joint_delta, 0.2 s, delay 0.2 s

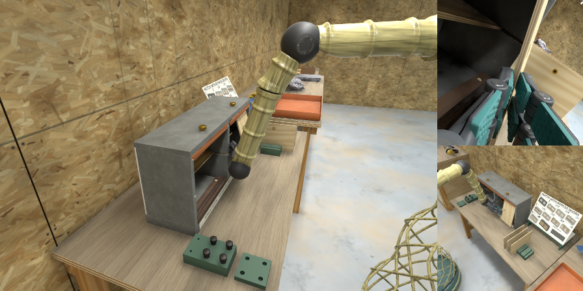R joints 94 -6 -3 77 99 84 -33, 761 -408 131, -1 -100 -9, -96 -2 27, 7. Torso joints 795. Base. Camera 700 654 632, 15 -90 -42, -99 -16 -1

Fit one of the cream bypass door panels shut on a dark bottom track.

R502493492511483487522493 B500500500
